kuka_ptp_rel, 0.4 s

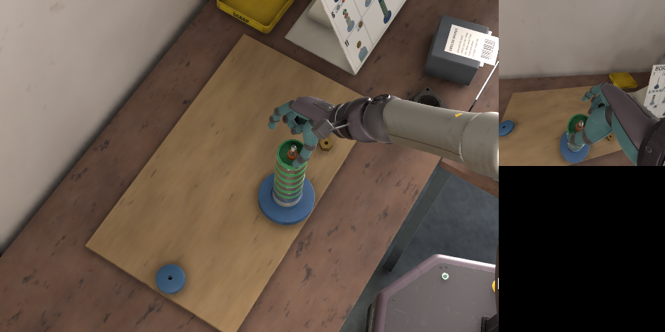R joints -21 33 -44 119 -54 -19 110, 560 -108 258, 37 31 -87, 64 -77 0, 51, tips 15 2 124, 15 91 125, 6 43 73, -10 41 63, -22 40 57. Torso joints 785. Camera 515 514 1500, 7 -41 -91, -98 -20 1

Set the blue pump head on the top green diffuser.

PTP_REL {A1 -3.62, A2 9.31, A3 4.57, A4 -10.68, A5 3.64, A6 6.11, A7 5.69}
GRIP(51.2)
SET_ring({ring_x 0.0, ring_y 0.1, ring_z 1.0})
SET_little({little_x -0.7, little_y 0.1, little_z 1.2})
